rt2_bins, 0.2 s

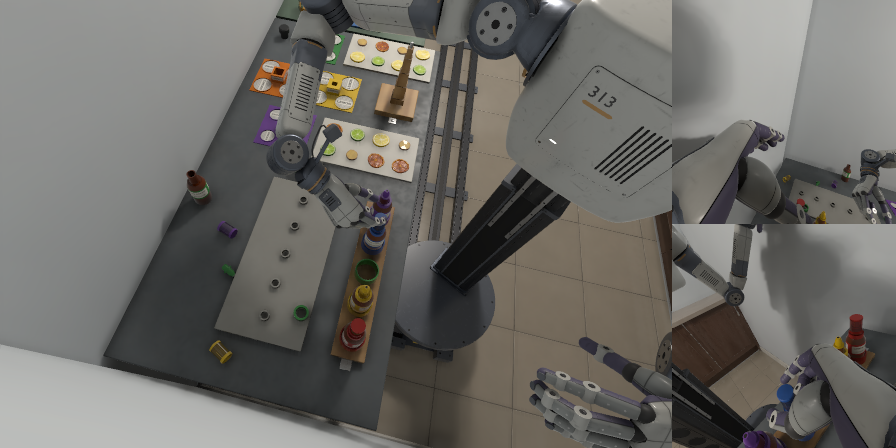R 293 -240 175, -69 41 -60, 52 86 -1, 22, tips 15 21 124, 15 73 126, 6 43 73, -9 40 64, -22 40 56. L 425 113 414, -9 -85 -52, -85 34 -41, 96, tips 15 11 123, 21 -104 125, 4 -104 125, -13 -105 122, -28 -103 103. Base. Camera 662 -72 860, -37 -27 -89, -67 74 5

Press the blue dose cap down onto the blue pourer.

0 125 123 122 127 126 127 197 128 128 128 128 128 128 128 128 128 128 128 129 129 128 129 128 128 128 128 128 128 0 128 128 128 128 128 128 128 128 128 128 128 128 128 128 128 128 128 128
